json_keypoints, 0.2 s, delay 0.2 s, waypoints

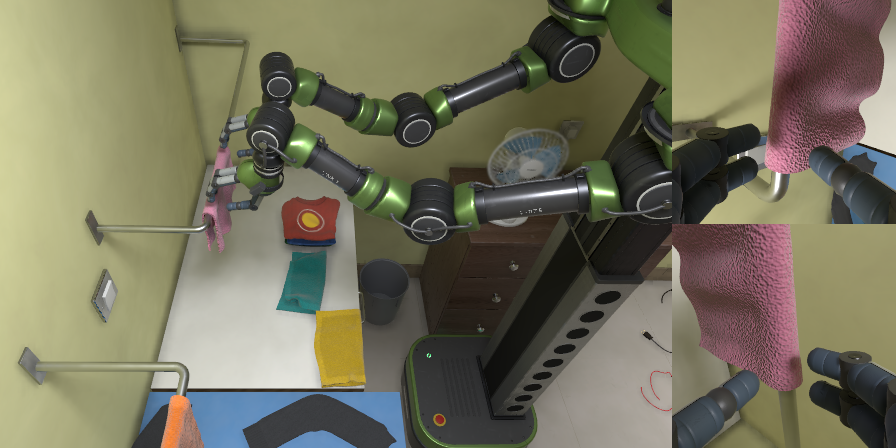R 843 -112 1362, 73 -10 -68, 68 0 73, 30, tips 0 -24 145, 12 23 147, -12 23 146. L 843 70 1362, 73 -10 -68, -68 0 -73, 31, tips 0 25 146, 12 -23 147, -12 -23 147. Base. Camera 649 792 2075, -5 -68 -73, -100 2 5
{"right": {"points": [755.9, -99.8, 1443.3, 826.1, -112.0, 1343.5, 860.4, -112.0, 1380.3], "thumb": [0.0, -24.3, 145.3], "index": [11.5, 23.1, 146.7], "middle": [-11.5, 23.0, 146.4]}, "left": {"points": [755.9, 82.2, 1443.5, 825.7, 69.9, 1343.4, 860.4, 70.0, 1380.5], "thumb": [0.0, 24.5, 145.9], "index": [11.5, -23.2, 146.6], "middle": [-11.5, -23.4, 146.8]}, "base": [0.0, 0.0, 0.000]}

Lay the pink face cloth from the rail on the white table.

{"right": {"points": [777.5, -105.8, 1435.1, 845.5, -117.4, 1333.7, 880.9, -117.4, 1370.1], "thumb": [0.0, -24.9, 145.1], "index": [11.5, 24.3, 146.6], "middle": [-11.5, 23.8, 146.3]}, "left": {"points": [777.6, 82.0, 1435.3, 844.9, 69.4, 1333.4, 881.2, 69.6, 1370.6], "thumb": [0.0, 25.0, 145.8], "index": [11.5, -24.2, 146.8], "middle": [-11.5, -24.6, 146.9]}, "base": [0.6, 0.3, 0.000]}
